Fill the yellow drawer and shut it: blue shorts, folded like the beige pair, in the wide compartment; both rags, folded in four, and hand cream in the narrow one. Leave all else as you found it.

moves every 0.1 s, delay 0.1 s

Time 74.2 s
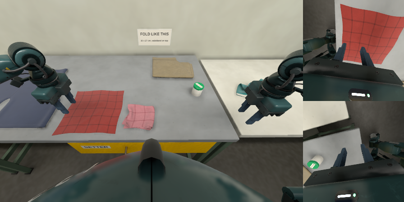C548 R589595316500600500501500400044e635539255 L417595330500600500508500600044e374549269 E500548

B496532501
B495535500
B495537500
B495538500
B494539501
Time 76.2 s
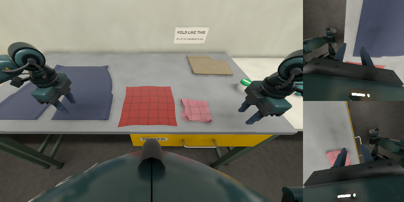C548 R589595316500600500501500400044e635539255 L418595330500600500508500600044e373549269 E500548

B499507500
hold
hold
hold
hold
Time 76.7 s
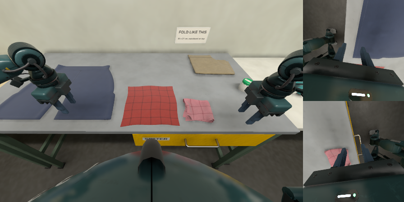C548 R589595316500600500501500400044e634539255 L417595329500600500508500600044e372549269 E500548

hold
hold
hold
R485504512500500500494 L513504507500499500494
R471507523 L526508514
R464510530 L532511519500498500500
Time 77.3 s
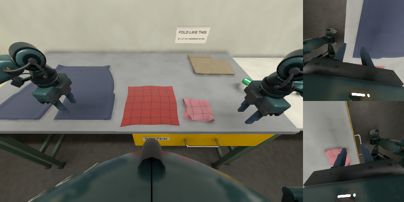C548 R587595317500600501500501400044e633539258 L419595331500600500508500600042e373550271 E500548

R465509529 L530510518500498500500
R465508527 L531510516500498500500
R464508528 L531510517500498500500
R465509529 L531510518500498499500
R465509528e472502536 L531510518
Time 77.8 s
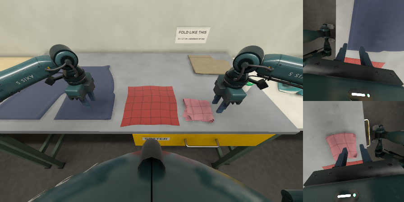C548 R568600332500600500500500400038e623540281 L436601340500600499504501600038e384556286 E500548

R465508528500501500500e470500534 L532510517501498500500
R465509528 L531509518501498500500
R464509528 L532510518500498500500
R465510527 L531511518
R466516524 L532515517
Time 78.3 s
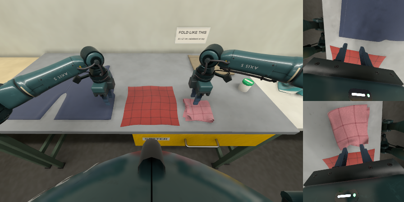C548 R549605347500600499500499400038e606542300 L453606349500600499501501600038e397560298 E500548

R466524522 L532519517
R466528520 L532522517
R469527519 L531521516
R480518512 L520514510
hold
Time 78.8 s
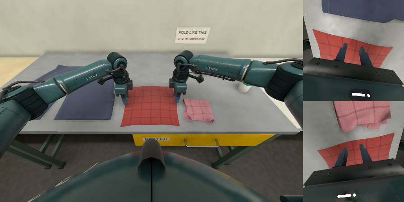C548 R531617359500600499500499400038e586549310 L470616358499600499501501600038e414564307 E500548

hold
hold
L500500500
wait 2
L500499501
hold
